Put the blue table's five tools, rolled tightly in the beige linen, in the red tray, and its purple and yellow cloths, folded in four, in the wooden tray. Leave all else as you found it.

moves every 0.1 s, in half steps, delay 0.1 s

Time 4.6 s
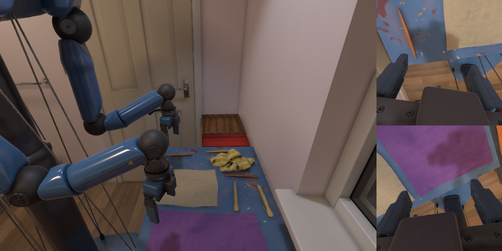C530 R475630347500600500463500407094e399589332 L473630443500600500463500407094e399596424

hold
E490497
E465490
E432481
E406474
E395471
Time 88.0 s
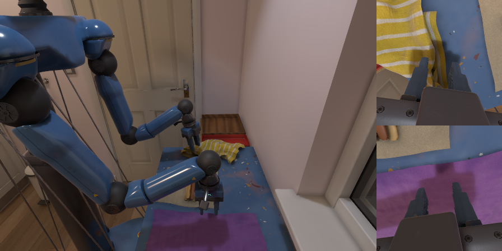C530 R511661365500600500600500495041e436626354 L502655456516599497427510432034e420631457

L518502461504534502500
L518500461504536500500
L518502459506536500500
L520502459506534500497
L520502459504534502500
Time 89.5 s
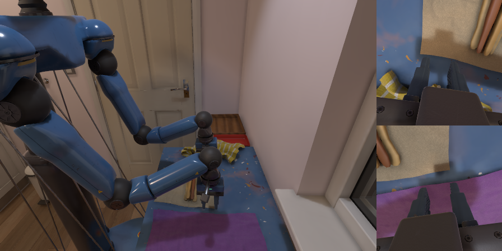C530 R513664375500600500600500491035e438625357 L517658428508600499401508515030e439626448

R507510532500504500496 L511520481500500506500
R505510532500504500500 L509524484500498506500
R505510532 L509528484500498506500
R505508532500504500500 L509530484500500506500
R507508530 L509528484500500506500
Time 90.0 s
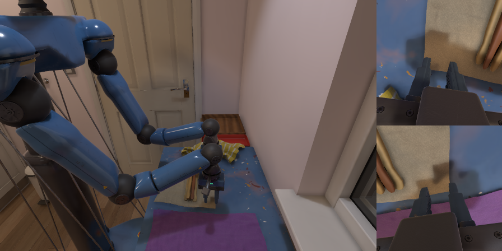C530 R515667384499600500599501487031e441623361 L520666423501600500401501514027e444624445

R505506518 L506516490
R500500506502502498497
hold
R498500500500500500500
hold
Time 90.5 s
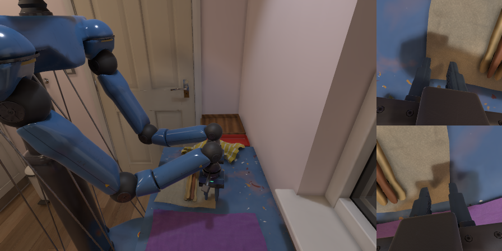C530 R516668386500600500599500486028e441623362 L521668421500600500401500514027e445623445

hold
hold
R498508500 L502508500
R498516500 L502516500
R498518500 L502518500
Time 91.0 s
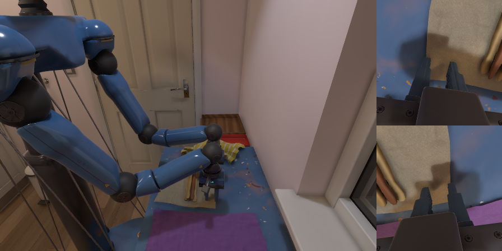C530 R516670387500600500599500486028e441623361 L521670421500600500401500514027e445623445

R498516500 L502516502
R498514500 L502512502
R498510500 L500510500
R498506500 L498508500
R500504500 L498506500
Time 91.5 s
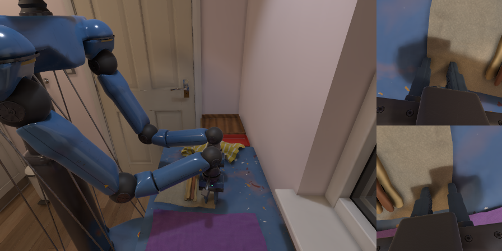C530 R515673387500600500599500486028e440623361 L521673422500600500401500514027e445623445

hold
hold
R500504500500500500495 L500504500500500502495
hold
hold
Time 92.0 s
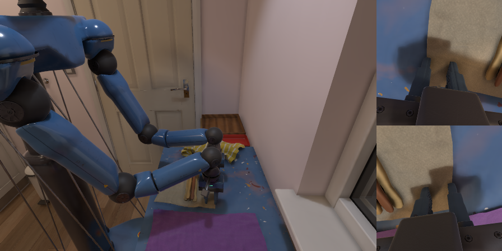C530 R515673387500600500599500486027e440623361 L521673422500600500401500514027e445623445

hold
hold
hold
R500502500500500502495 L498504500500500500495
hold
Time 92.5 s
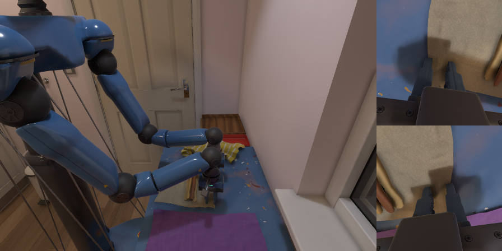C530 R515673387500600500599500486018e440623361 L521673422500600500401500514018e445623445

hold
R500502500500500500495 L500504500500500502495
hold
hold
R500504500500500500496 L498504500500500500496
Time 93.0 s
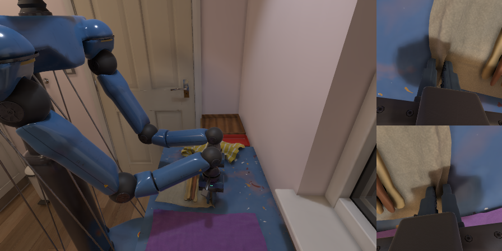C530 R515673387500600500599500486013e440623361 L521673422500600500401500514013e445623445

hold
hold
R498502498500500500497 L500504500500500500497
hold
R500504500500500502504 L498504500500500502505
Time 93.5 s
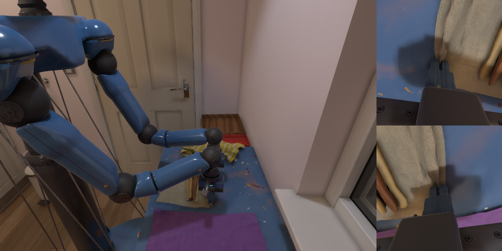C530 R515673387500600500599500486002e440623361 L521673422500600499401501514002e445623445

hold
R500502500500500500497 L500504500502500500497
hold
L500504502500500500497
R500504498500500500504
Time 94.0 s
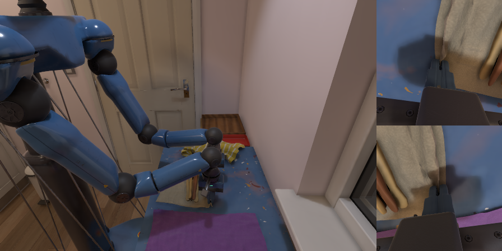C530 R515673387500600500599500486002e440623361 L521673422500600500401500514002e445623445

R500504498500500500504
hold
L500504500500500502504
hold
hold
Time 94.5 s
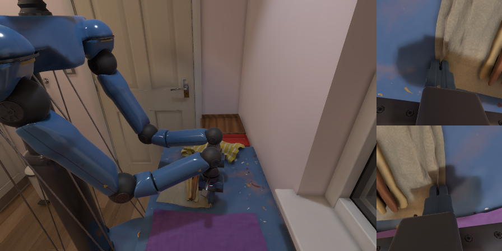C530 R515673387500600501599500486002e440623361 L521673421500600500401500514002e446623445

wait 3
R500494500498500496500 L500494502500500494500
R500482500498500490500 L500484502500500490500
R498476500497500488500 L498478500499500488500
R496476500497500488500 L494476500497500488500
R494478500497500488500 L492478502497500488500
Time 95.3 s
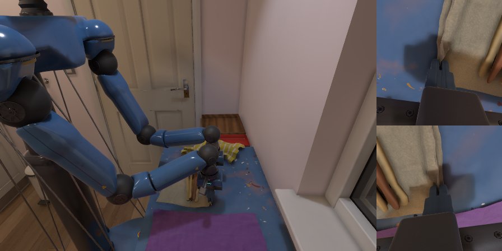C530 R515669387508600499599492486002e436625361 L521669422508600498401508514002e441625446

R492478498497500488500 L494478502499500486500
R492480500497500484500 L492478502499500484500
R490480502497500480500 L490478502497500482500
R486478501497500480500 L486478501497500480500
R484478501497500480500 L484478501497500478500
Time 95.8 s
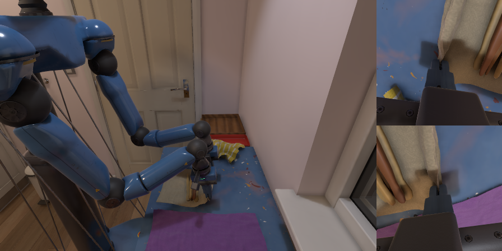C530 R513663387522597497596477486002e427628359 L519663422522597496404522514002e431629448

R482482503497500480500 L482482503497500478500
R480486503497500480500 L480488505497500480500
R480490503497500478500 L480492505497500480500
R480494503497500478500 L480494503497500480500
R476496503497500480500 L476494503497500478500
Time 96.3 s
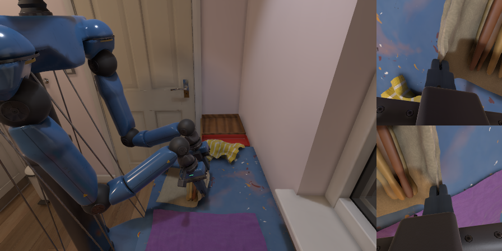C530 R507659388541591494590458487002e415631355 L513659423541591494410542513002e416632453

R474494503497500480500 L474494503497500478500
R474494503497500478500 L476494503497500480500
R476496503497500478500 L476496505497500480500
R478500503497500480500 L476500503497500480500
R478504503497500482500 L478502503497500480500
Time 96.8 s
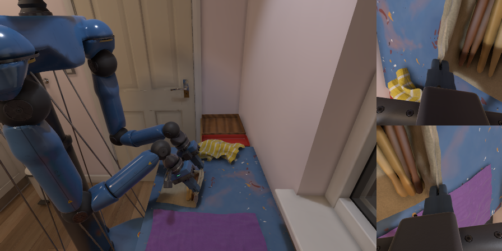C530 R501658389559581492580441489002e402632349 L506658424558581491420559512002e400632460

R476508503497500482500 L476508503497500482500
R476510503497500482500 L476510503497500482500
R478512501497500484500 L478512505497500482500
R480512501497500484500 L480512505497500482500
R482512503497500486500 L482512503499500486500
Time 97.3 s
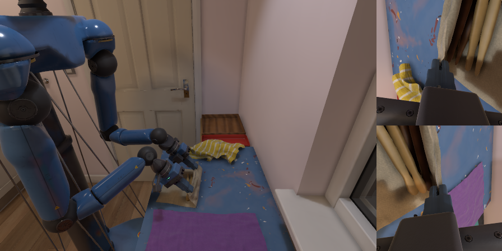C530 R494661389571569490569428490002e394632341 L500661425571569489432572510002e386629467

R482512503497500488500 L484512503499500488500
R484510503499500488500 L484512503497500488500
R484512501500500490500 L484510503498500490500
R486512501498500490500 L486510503500500490500
R488510501498500490500 L488510503500500490500
